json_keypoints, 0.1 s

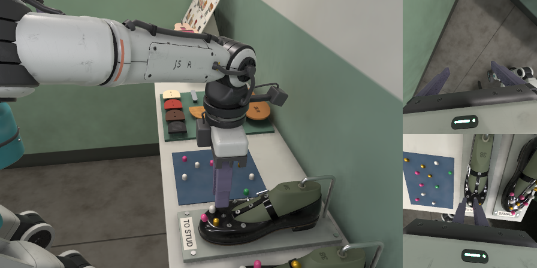R 278 -560 87, 1 3 -100, -69 -73 -3, 21. L 484 471 139, 0 0 -100, 0 -100 0, 128. Camera -99 -832 522, 64 54 -55, 64 -76 0
{"right": {"points": [276.3, -563.6, 207.4, 292.1, -545.2, 88.1, 263.9, -575.0, 86.8]}, "left": {"points": [483.7, 470.8, 259.1, 483.9, 396.9, 139.0, 483.8, 544.9, 139.1]}}

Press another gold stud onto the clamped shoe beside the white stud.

{"right": {"points": [319.7, -540.1, 204.1, 335.4, -521.8, 84.6, 306.3, -553.3, 83.6]}, "left": {"points": [483.9, 470.8, 258.9, 484.1, 396.9, 138.9, 483.8, 544.9, 139.0]}}
